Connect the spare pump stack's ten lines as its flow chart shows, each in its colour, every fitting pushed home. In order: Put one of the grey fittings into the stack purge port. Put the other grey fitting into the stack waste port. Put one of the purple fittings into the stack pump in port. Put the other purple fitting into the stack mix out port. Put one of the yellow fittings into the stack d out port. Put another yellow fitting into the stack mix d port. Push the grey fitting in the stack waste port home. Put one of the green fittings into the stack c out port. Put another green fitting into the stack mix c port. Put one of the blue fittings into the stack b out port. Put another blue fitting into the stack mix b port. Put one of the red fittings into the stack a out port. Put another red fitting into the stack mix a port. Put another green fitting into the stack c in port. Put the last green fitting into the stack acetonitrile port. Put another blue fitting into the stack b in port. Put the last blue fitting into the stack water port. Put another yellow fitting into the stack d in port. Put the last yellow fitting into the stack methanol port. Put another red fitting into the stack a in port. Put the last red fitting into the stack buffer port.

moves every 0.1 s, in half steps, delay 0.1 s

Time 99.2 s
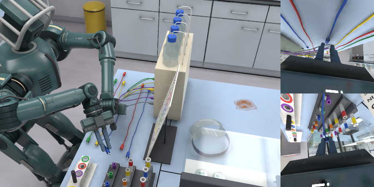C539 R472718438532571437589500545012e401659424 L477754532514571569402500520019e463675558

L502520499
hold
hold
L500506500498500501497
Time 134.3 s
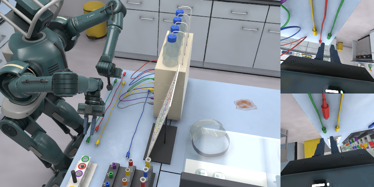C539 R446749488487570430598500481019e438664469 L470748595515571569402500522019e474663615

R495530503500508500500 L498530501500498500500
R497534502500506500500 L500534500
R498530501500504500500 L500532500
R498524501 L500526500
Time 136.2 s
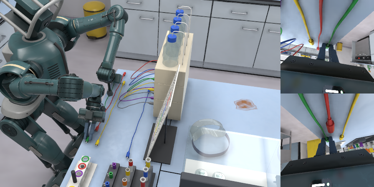C539 R445758488483570431597500477012e441670470 L469757595515571569402500521012e476669612

R503438505501496497500 L504442495499504498500
R510424505501490497500 L510436494496510498500
R520414509502484496500 L517434494495518496500
R527408509505476492500 L523436492494524494500
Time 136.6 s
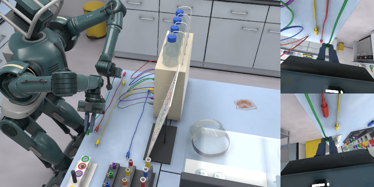C539 R446745489487571431598499481012e436662468 L470745593518572567403501525012e473661616

R534406512505470490500e449442490 L531440489491530494500
R537404514505468490500e446446490 L535440487490532495500e472458542
R537404514505468490500e441444493 L533440488491532494500
R537404514505466490500e436444496 L535442487490534492500
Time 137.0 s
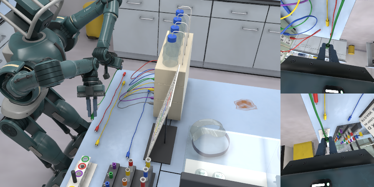C539 R453724492507575434600492501012e425650465 L477732591535575557411507545012e468652625

R539402516505466490500e439460490 L535442487488534493500
R540408517507468488500e450478485 L532444487488534493500
R539414520507468488500 L534448486490534492500
R538430526505466490500 L532458487490534492500
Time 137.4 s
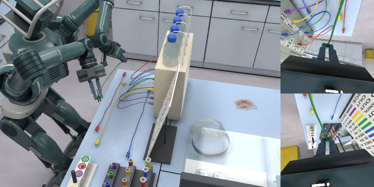C539 R462703496529576442595483526012e412641463 L484719588551577539426516565012e462647636

R541448531505466490500 L529468486488532493500
R542468540507466488500 L528478484488532493500
R544482546507466488500 L528488484490534492500
R543490548507468488500 L527492487490534492500
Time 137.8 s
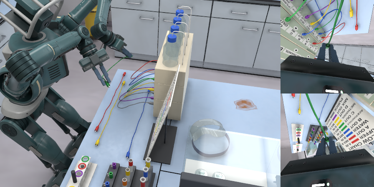C539 R471690503549576456584474548012e409641461 L491711585563576518446526580012e458649648

R541494550507466488500 L527494487488534493500
R539494549507466488500 L525494487490534495500
R539492549507468488500 L524494485490534495500
R540492551507466488500 L524494485488534493500
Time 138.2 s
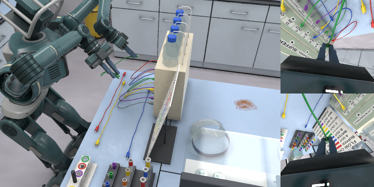C539 R480688513564572474566465566012e412643460 L497709582568573494470535589012e456656660

R540492551507466488500 L526494485488532493500
R542496547507468488500 L527496483490532492500e487530535
R546502542505470490500 L529502479491532494500
R552510536506472491500 L537510476491528494500
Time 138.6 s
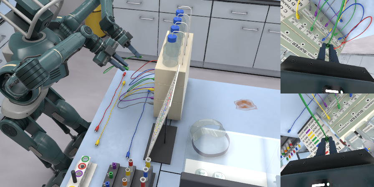C539 R489687524574567495545456578012e416647459 L503708579567568471495543590012e453663669

R555518526505474492500 L542520473491524497500
R556524516505480492500 L544526469493520497500
R553526511504484495500 L542526469495516496500
R543522508502488496500 L533522474495512496500
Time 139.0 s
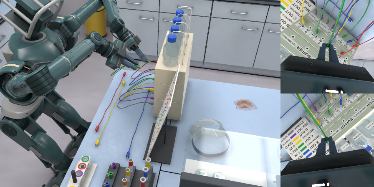C539 R501690530577562512527451583012e422654458 L512712572562564455513549586012e456669669

R531516504502490496500 L524518482496510498500
R516508502 L513510491
hold
hold
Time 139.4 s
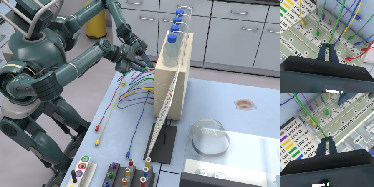C539 R508694531578560519519449584012e425658458 L517716568560561448520551584012e459671667

hold
hold
hold
R507508507 L503510486
R517520515 L507520474
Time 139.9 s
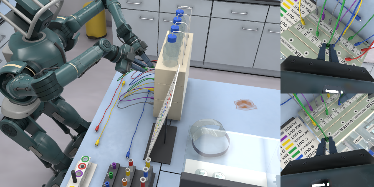C539 R508694532578560519519449584012e425658458 L517716568560561448520551584012e459671667

R522528519499500503500 L511526469e523494466
R521526522 L510524472e522496467
R518520517 L510514479502500499500e516502478
R517512508 L512506490
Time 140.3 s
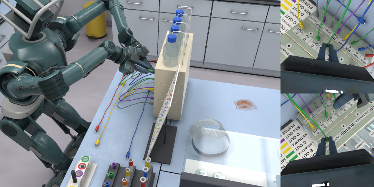C539 R512699536577561518520450584012e430660462 L519721562560561449520550584012e464671661

R514504503 L516500495
R513500499 L519500497
R514500496 L521500496
R517502494e503496505 L524498497
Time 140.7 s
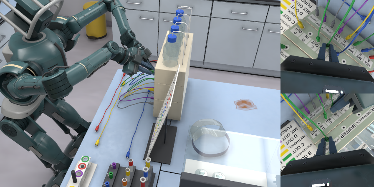C539 R515701537577561518520450584012e432661464 L522721560560562449520550584012e465671658

R520502494 L521498496499498498500
R526500493
hold
R520498494
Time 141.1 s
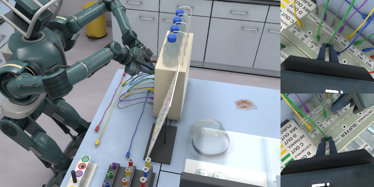C539 R517701536576562519520450584012e433661465 L523721560560562449520550584012e466671657

hold
R517498494500502496500
L515498497
R522498493 L521498496
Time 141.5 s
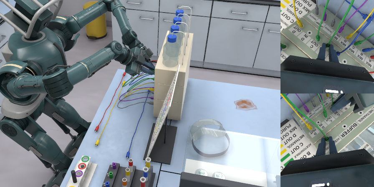C539 R518701536576562519520450584012e433661465 L523721560560562449520550584012e466671657

R526498493 L526498493
R531496492 L531496492
R532496491 L535496492
R534496490 L537496491
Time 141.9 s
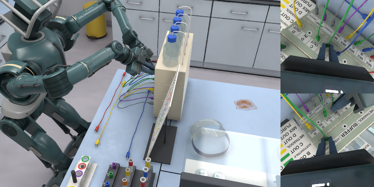C539 R518701536575563519521451585012e433661465 L524721560559563450519550585012e466671657

L535496492
hold
hold
R520498494 L521496496
R508498497500504493510 L508498497497498492510
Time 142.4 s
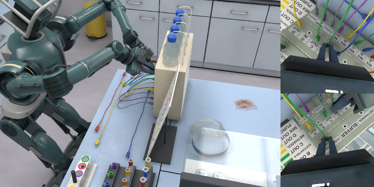C539 R518701536575564519521451585012e434661465 L524721560558564449519550585012e466671656

R503498498501502494507 L503498498498498494507
R502498499 L499502498
L496498500
R496498500 L495498503
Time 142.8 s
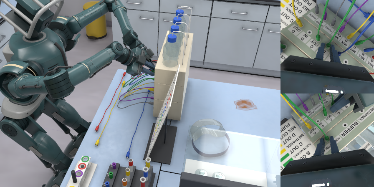C539 R519701535577562518520450584019e433661464 L525721559560562449520550585019e467671657

R489492498 L493492507
R481484496 L486484511
R470476493498502501500 L475474521500498500500
R461472492498504501500 L470468527501496502500
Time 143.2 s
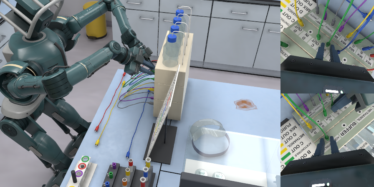C539 R516699535577561518520450584019e432660463 L522719561561561449520550584019e465671659

R459470488498510504500 L468460528501492502500
R459472488496516505500 L468454528504486502500e474470512
R460476490495522508500 L470450527508478505500
R461482492495526508500 L473450525509472506500
